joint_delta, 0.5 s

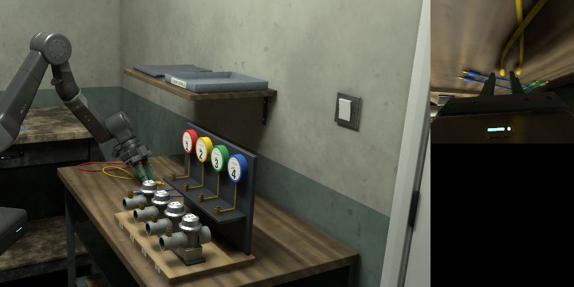R joints -53 46 94 -55 43 -65, 520 342 31, 55 -20 -81, 34 94 0, 30. Torso joints 432. Base. Camera 954 -1321 648, -12 96 -27, 99 13 5

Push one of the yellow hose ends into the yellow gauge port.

R510520499476485519500 B500500500
